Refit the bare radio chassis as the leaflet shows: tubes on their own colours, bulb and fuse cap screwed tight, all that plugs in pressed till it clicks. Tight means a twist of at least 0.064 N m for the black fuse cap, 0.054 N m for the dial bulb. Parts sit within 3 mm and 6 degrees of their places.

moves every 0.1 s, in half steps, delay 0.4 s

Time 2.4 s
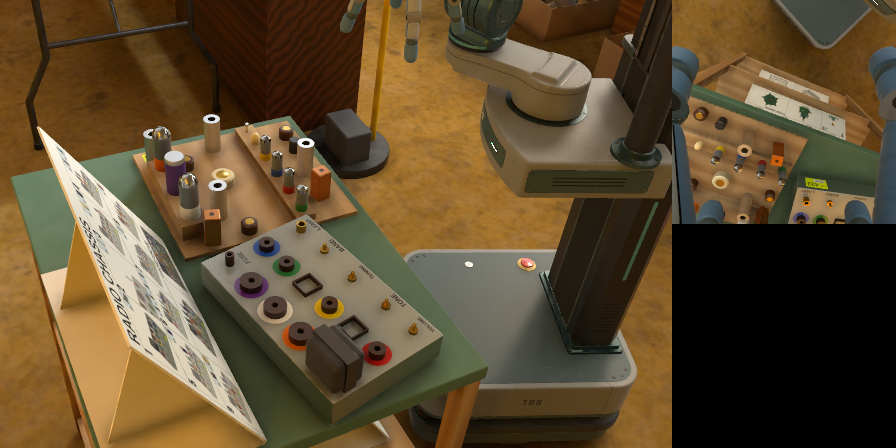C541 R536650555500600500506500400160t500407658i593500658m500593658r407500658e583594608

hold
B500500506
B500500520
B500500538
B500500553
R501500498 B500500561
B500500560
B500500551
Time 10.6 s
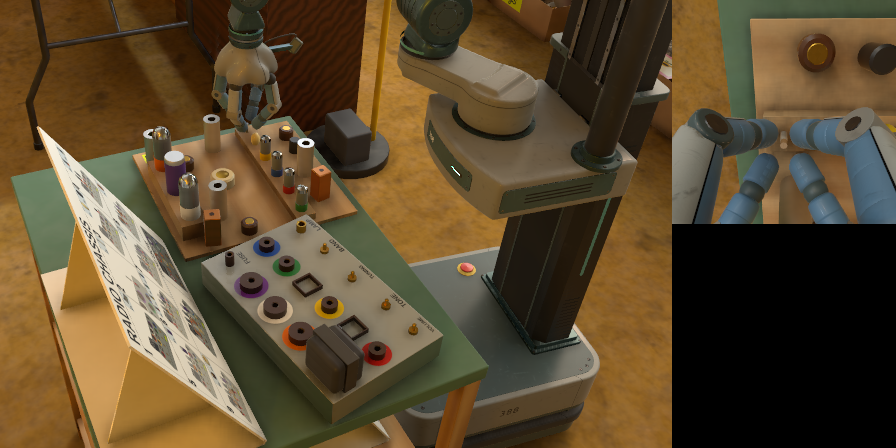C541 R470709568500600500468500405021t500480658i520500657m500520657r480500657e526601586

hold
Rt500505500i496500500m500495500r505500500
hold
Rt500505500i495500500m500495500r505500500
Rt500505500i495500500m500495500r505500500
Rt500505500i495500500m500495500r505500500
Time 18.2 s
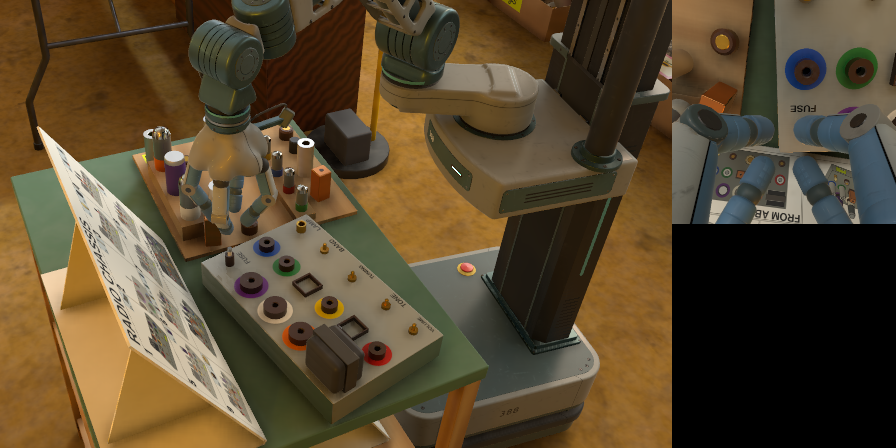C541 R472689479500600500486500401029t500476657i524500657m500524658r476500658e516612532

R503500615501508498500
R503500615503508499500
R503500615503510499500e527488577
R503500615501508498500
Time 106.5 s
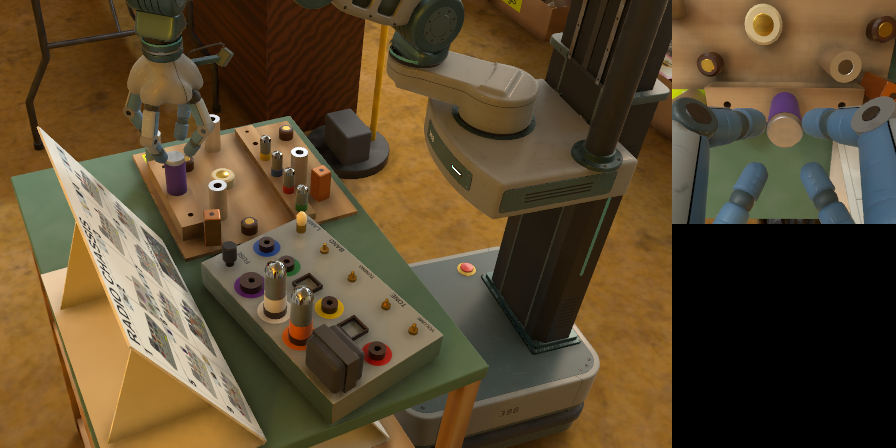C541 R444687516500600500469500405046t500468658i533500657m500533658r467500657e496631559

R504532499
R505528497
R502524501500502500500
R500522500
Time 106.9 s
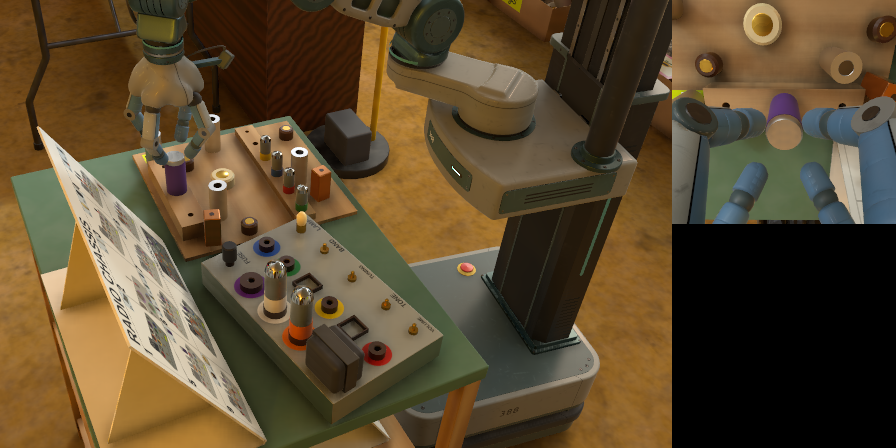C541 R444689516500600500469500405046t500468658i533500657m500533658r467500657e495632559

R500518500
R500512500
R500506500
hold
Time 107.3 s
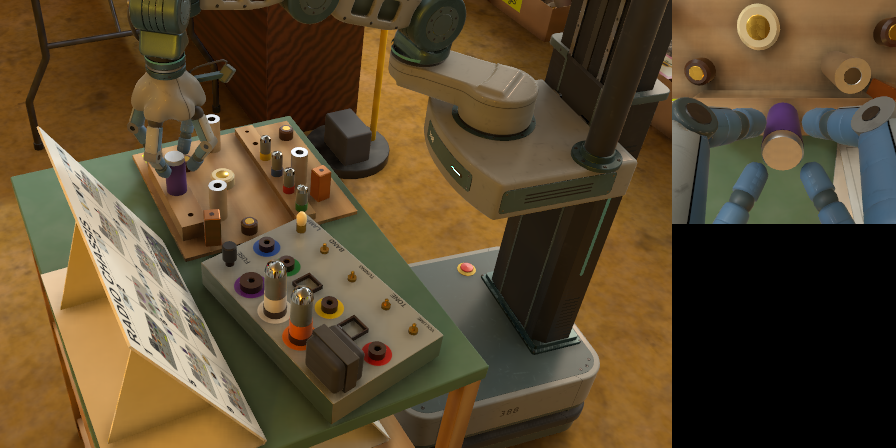C541 R445695516500600500468500405046t500468658i533500657m500533658r467500657e494638559

hold
hold
R499500502t500506500i495500500m500494500r505500500
hold
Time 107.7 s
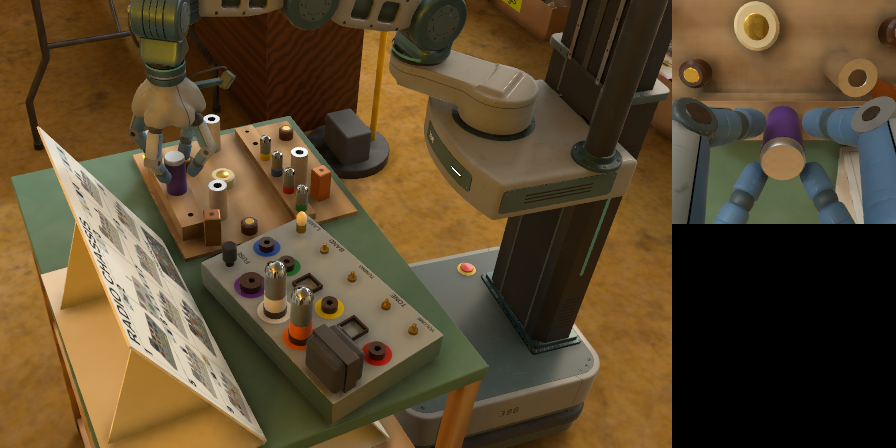C541 R445697516500600500468500405046t500468658i533500657m500533658r467500657e494641559

Rt500506500i495500500m500494500r505500500
Rt500506500i495500500m500494500r505500500
Rt500506500i495500500m500494500r505500500
Rt500501500i495500500m500494500r505500500
Rt500500499i499500500m500499499r505500500
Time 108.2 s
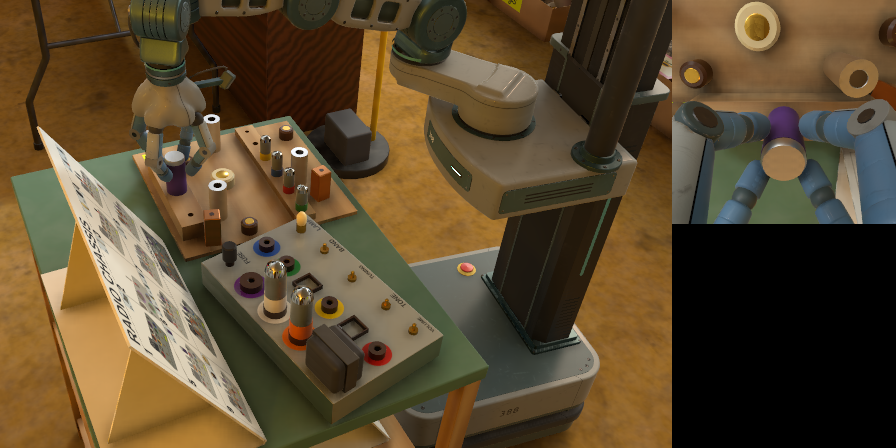C541 R445697516500600500468500405036t500473658i529500657m500528658r471500657e494641559

R500496500t500507497i494500497m500492496r506500497
R502480501t500514494i484500492m500482491r515500492
R503458497499500502500t500520491i474500486m500472485r524500486
R509432486499498502500t500520490i473500485m500471484r526500485
R515416474500496500500i474500486r525500486
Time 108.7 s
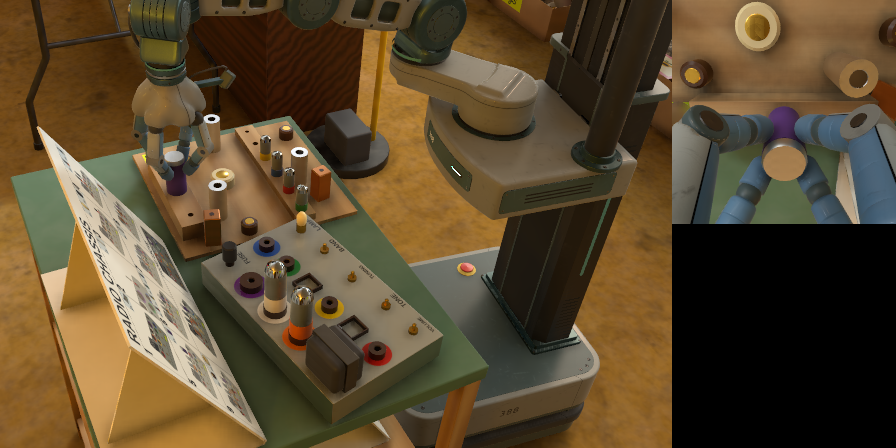C541 R445697516500600500468500405030t500475658i525500658m500525659r476500658e494641559

R529418453500494500500
R541430436500492500500t500519491
R550452420500492500500
R555472411500492500500
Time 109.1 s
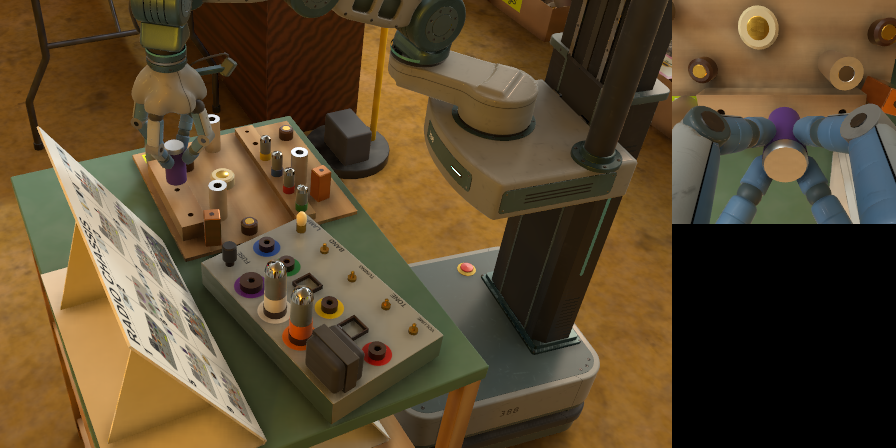C541 R446689515500600500469500405027t500478657i523500657m500523658r478500657e496633559

R559488406502492501500
R559496406502492501500
R557500405500492500500
R557502405498490499500
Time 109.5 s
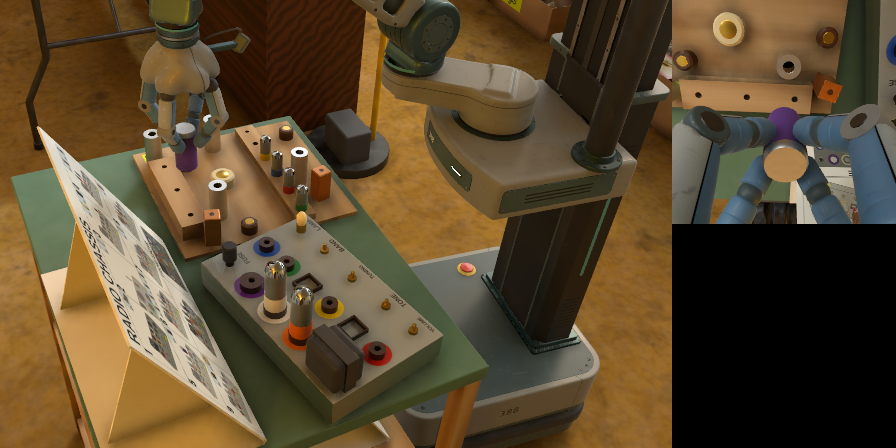C541 R454675503500600499474499404026t500478657i523500657m500523658r478500657e502618550

R559508406500490500500
R556520409500492500500
R548538421500492500500
R538550439497494501500
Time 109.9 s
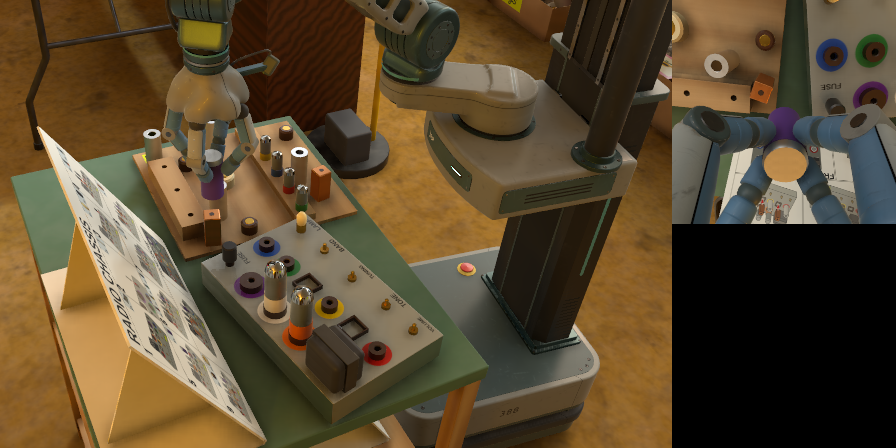C541 R466673483500600500479500402026t500478657i523500657m500523658r478500657e507617537

R523552463497494501500
R511544485
R504526495500498500500
hold
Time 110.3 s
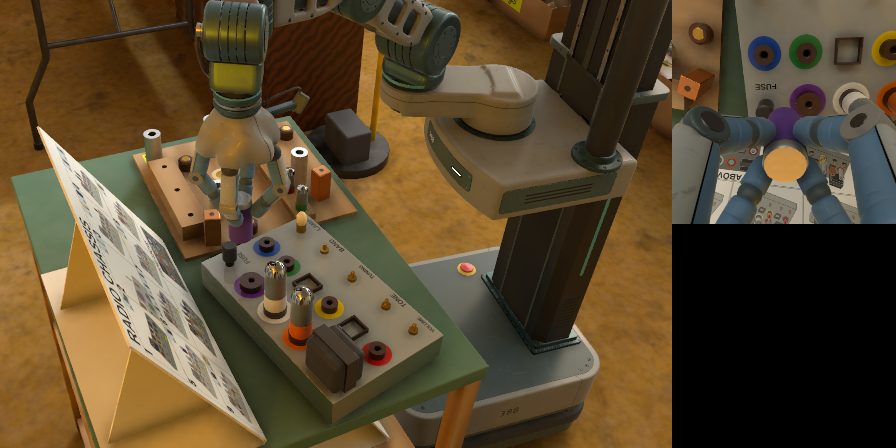C541 R478678464500600500486500401026t500478657i523500657m500523658r478500657e511621524

R500500500
hold
hold
hold
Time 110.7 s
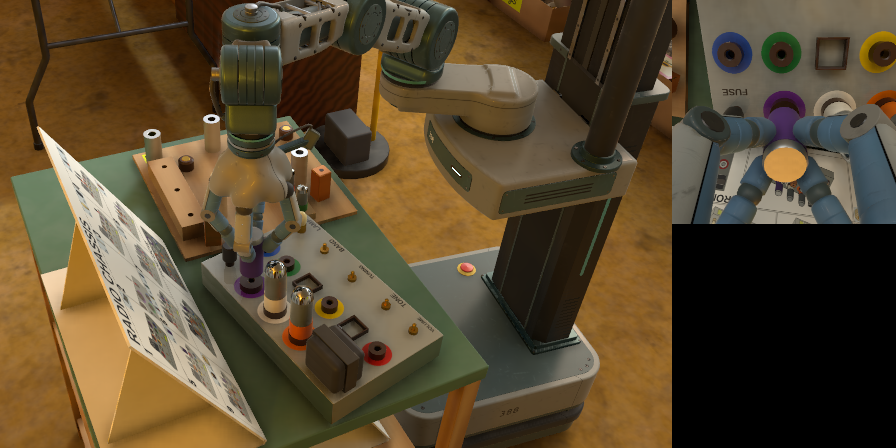C541 R481687459500600500488500401026t500478657i523500657m500523658r478500657e510631521

R498502499
R496504499501500498500
R496508499
R500512500
R502514501
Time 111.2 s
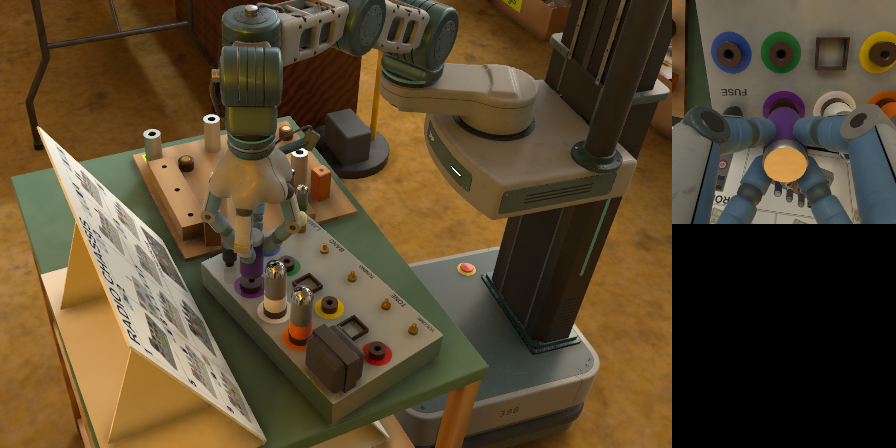C541 R481687459500600500489500401026t500478657i523500657m500523658r478500657e510631521

R500514500
R500514500
R500516500
R500518500
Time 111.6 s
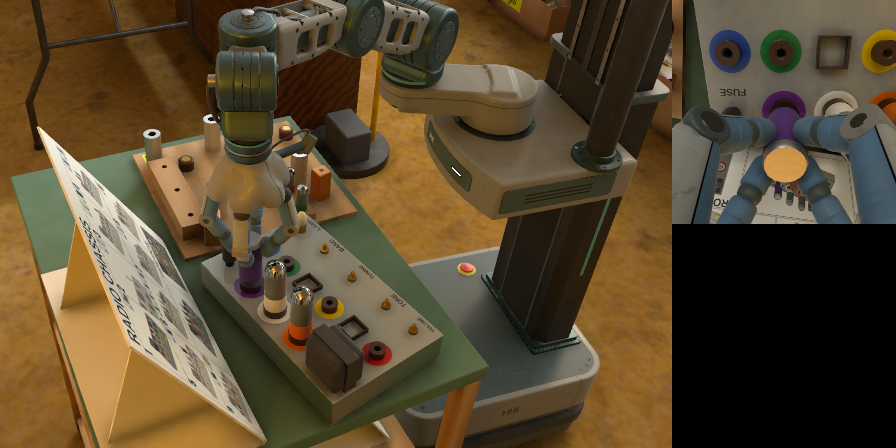C541 R480689459500600500489500401026t500478657i523500657m500523658r478500657e510632520

R500522500
R498526499
R498524499
R498524499
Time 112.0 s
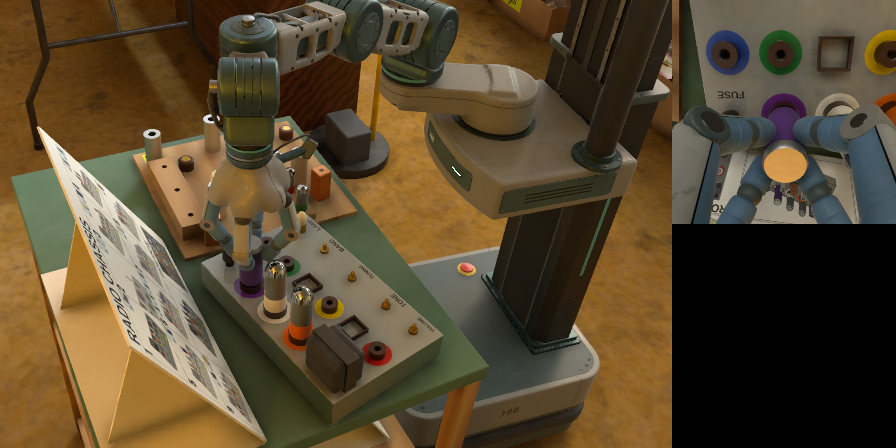C541 R480690459500600500488500401026t500478657i523500657m500523658r478500657e509634520

R499526497
hold
R499524497
R499518497
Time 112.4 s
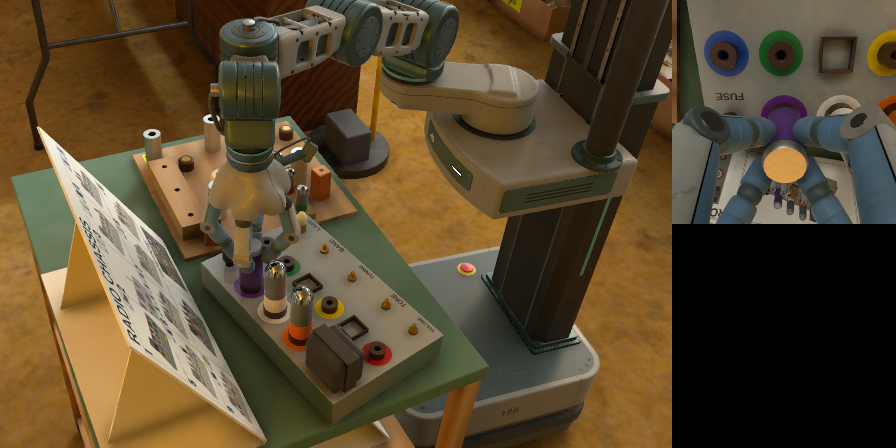C541 R480692459500600499489499401026t500478657i523500657m500523657r478500657e509636521

R498508499
R498502499
R498498499500500500500
R498496499
hold
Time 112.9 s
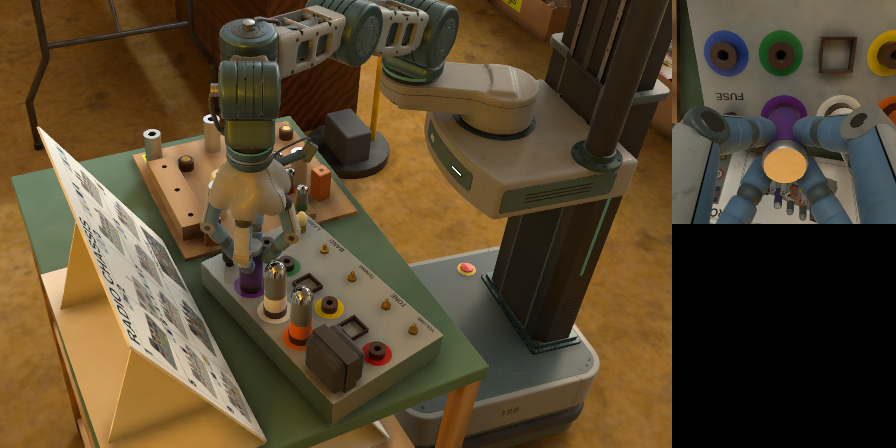C541 R480692459500600500489500401026t500478657i523500657m500523657r478500657e509636521

hold
R500498500t500510496i486500494m500485494r513500494
Rt500499500i501500500m500500499r500500499
Rt500498500i502500500m500502500r498500500
